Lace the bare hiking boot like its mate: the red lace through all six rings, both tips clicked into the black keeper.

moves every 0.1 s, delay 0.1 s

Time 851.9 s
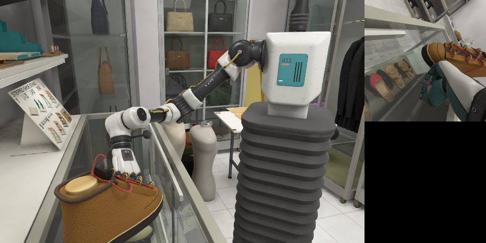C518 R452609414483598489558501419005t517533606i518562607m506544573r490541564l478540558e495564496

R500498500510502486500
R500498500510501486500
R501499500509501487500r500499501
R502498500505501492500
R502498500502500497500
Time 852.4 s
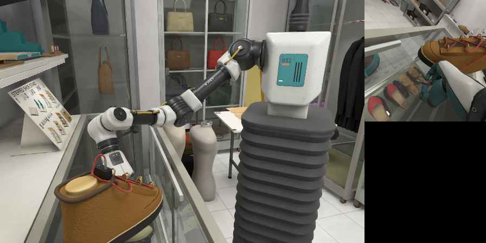C518 R453610414507600505556500417005t517533606i518562608m506543574r490540566l479539559e494561481

hold
hold
hold
R501499501500498499500
R501500501501495499500t500504500i500495500
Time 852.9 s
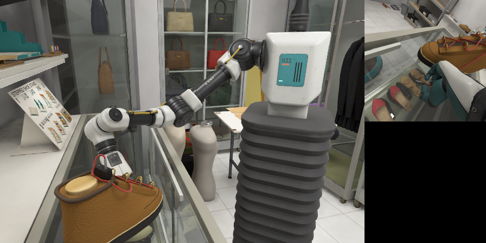C518 R453610415509599506558500419005t517533606i518561608m506543574r490540566l479540559e493561480

R502500501501496499500
Rt500504500i500495500
Ri500495500
hold
Rt500501500i500495500
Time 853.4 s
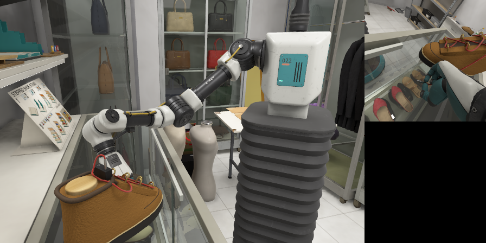C518 R453610415510599507560500420000t517537606i519554608m506543574r490540566l479540559e493560477

Rt500498500i500499500
Rt501501498i501497498m500500499r500500499l500500499
R501499501t501504498i501496498m500500498r500501498
Rl500500498
Rm500500498r500500498
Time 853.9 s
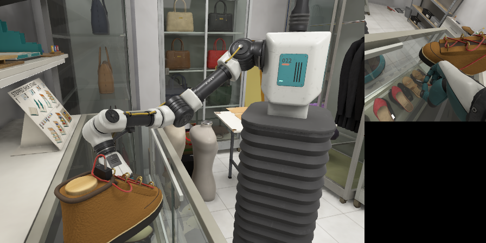C518 R453610415510599507560500420000t518537606i519553607m506543572r490541564l479540558e493560477

Rt500505498i500496498r500500498
Ri500495498m500500498l501500499
Rt500506497i501494497
R501496500m500500498r500501499l500500499
R501492500t501508497i502493496r500501498l500500499
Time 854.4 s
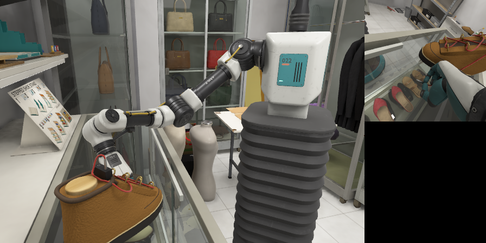C518 R453610415510599507560500420000t518537606i519553608m506544570r490541563l479540557e493560477

R501484501498500502500t501508496i502492495m500500498l500501498
R502475501496500506500t501509496i501491495m500500498r500500497
R503466501493500510500t501510495i499491494m500500497l500501498
R503457500489500514500i498491494r500501497l500501498
R503454497486499517500t502511494i499490493m500501498
